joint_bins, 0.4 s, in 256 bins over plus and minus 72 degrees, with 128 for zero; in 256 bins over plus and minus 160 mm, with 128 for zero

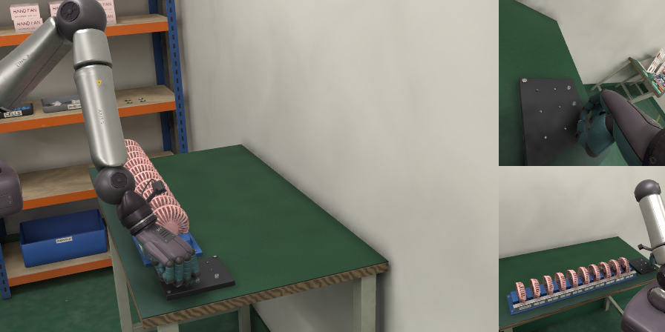R joints 33 54 -34 113 -38 -24 61, 303 -427 791, 0 0 -100, 41 -91 0, 0, tips 17 36 106, 19 53 108, 7 43 68, -10 40 61, -20 38 56. Torso joints 676. Base. Camera -249 -1376 1408, 58 74 -32, 77 -63 -5

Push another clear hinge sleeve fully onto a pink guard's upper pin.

129 125 129 129 126 130 128 0 128 128 128 128 128 128 128 128 128 128 128 128 128 128 128 128 128 128 128
